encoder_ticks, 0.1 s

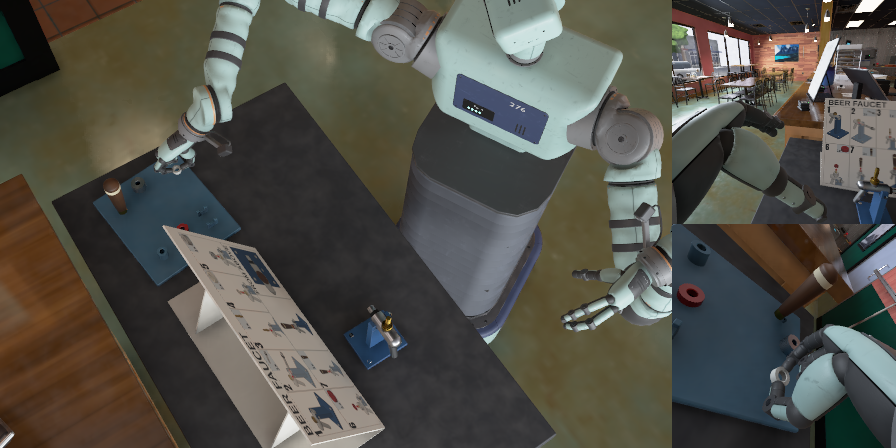R joints 16 101 -23 106 73 -65 94, 464 -541 43, 1 -2 -100, 76 -65 2, 6, tips 15 26 90, 15 53 91, 5 37 54. L joints 52 37 34 127 118 -137 107, 457 266 332, 29 -72 -63, -95 -16 -26, 81, tips 13 10 103, 18 -89 104, 3 -89 105. Torso joints 213. Base. Camera 1080 175 1522, -41 -22 -89, -50 86 2
2225,3195,1786,3257,2881,1314,3118,6,15,26,90,15,53,91,5,37,54,2638,2469,2433,3497,3392,493,3269,81,13,10,103,18,-89,104,3,-89,105,213,0,0,2048

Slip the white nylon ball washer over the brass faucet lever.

2252,3213,1805,3325,2921,1300,3078,0,15,29,89,16,49,90,5,38,54,2638,2469,2432,3496,3392,492,3268,81,13,10,103,18,-89,104,3,-89,105,213,0,0,2048
